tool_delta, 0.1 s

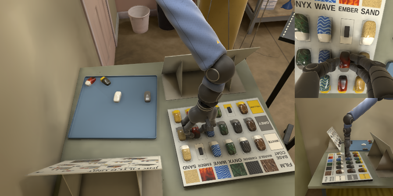R 161 840 466, -5 100 0, -99 -5 -13, 23, tips 0 -20 175, 15 25 177, -15 26 177. Base. Camera 886, -5 79 61, 100 6 0

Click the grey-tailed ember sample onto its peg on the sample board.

R500499503500500500485t500523489i500481493m500479493 B500500500
